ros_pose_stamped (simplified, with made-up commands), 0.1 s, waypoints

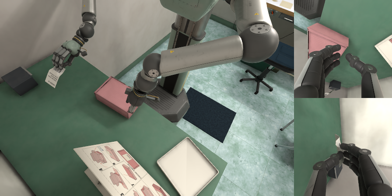R 669 -315 959, 93 9 -34, 34 2 94, 0, tips 0 -7 144, 23 2 145, 0 7 147, -23 4 145. L 585 100 918, 5 -27 -96, 88 46 -8, 12, tips 0 16 145, 23 -14 147, 0 -14 147, -23 -14 147. Base. Camera 867 364 1577, -46 -30 -84, -63 78 7
right_pose: {position: {x: 0.6693, y: -0.3153, z: 0.9587}, orientation: {x: 0.554, y: 0.604, z: 0.426, w: 0.383}}
right_gripper: {position: 0.0000}
right_thumb: {thumb_x: 0.0000, thumb_y: -0.0074, thumb_z: 0.1443}
right_index: {index_x: 0.0230, index_y: 0.0023, index_z: 0.1452}
right_middle: {middle_x: 0.0000, middle_y: 0.0065, middle_z: 0.1468}
right_ring: {ring_x: -0.0230, ring_y: 0.0037, ring_z: 0.1452}
left_pose: {position: {x: 0.5849, y: 0.0998, z: 0.9176}, orientation: {x: 0.508, y: 0.850, z: -0.105, w: 0.092}}
left_gripper: {position: 0.0122}
left_thumb: {thumb_x: 0.0000, thumb_y: 0.0157, thumb_z: 0.1446}
left_index: {index_x: 0.0230, index_y: -0.0144, index_z: 0.1468}
left_middle: {middle_x: 0.0000, middle_y: -0.0142, middle_z: 0.1467}
left_ring: {ring_x: -0.0230, ring_y: -0.0141, ring_z: 0.1466}
base: {forward: 0.0000, left: 0.0000, turn_left: 0.000}

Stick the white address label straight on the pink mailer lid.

right_pose: {position: {x: 0.6550, y: -0.2518, z: 0.9666}, orientation: {x: 0.572, y: 0.588, z: 0.414, w: 0.394}}
right_thumb: {thumb_x: 0.0000, thumb_y: -0.0035, thumb_z: 0.1427}
right_index: {index_x: 0.0230, index_y: 0.0030, index_z: 0.1455}
right_middle: {middle_x: 0.0000, middle_y: 0.0007, middle_z: 0.1443}
right_ring: {ring_x: -0.0230, ring_y: 0.0031, ring_z: 0.1445}
left_pose: {position: {x: 0.5878, y: 0.0921, z: 0.9164}, orientation: {x: 0.548, y: 0.827, z: -0.086, w: 0.092}}
left_gripper: {position: 0.0124}
left_thumb: {thumb_x: 0.0000, thumb_y: 0.0154, thumb_z: 0.1448}
left_index: {index_x: 0.0230, index_y: -0.0139, index_z: 0.1469}
left_middle: {middle_x: 0.0000, middle_y: -0.0145, middle_z: 0.1467}
left_ring: {ring_x: -0.0230, ring_y: -0.0142, ring_z: 0.1462}
base: {forward: 0.0000, left: 0.0002, turn_left: 0.001}
